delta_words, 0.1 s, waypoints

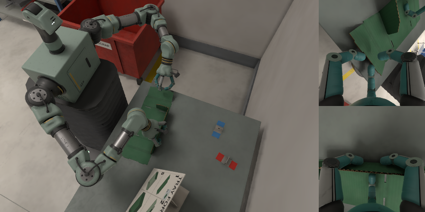R -40 1006 404, 36 93 6, -72 32 -61, 43, tips 0 -30 132, 26 14 132, -24 15 130. L -26 984 669, -21 77 -60, -26 -63 -73, 31, tips 0 23 133, 20 -14 133, -20 -14 133. Base. Camera 1867, -3 87 50, 100 4 0

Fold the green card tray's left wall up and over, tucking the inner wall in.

R right 1 down 7 near 1 tipnear 1 tipright 1 open 1t500499500i500500500m499500502 L left 4 up 8 near 12 tipleft 1 close 2t500500499i501505500m499505501 B501500500
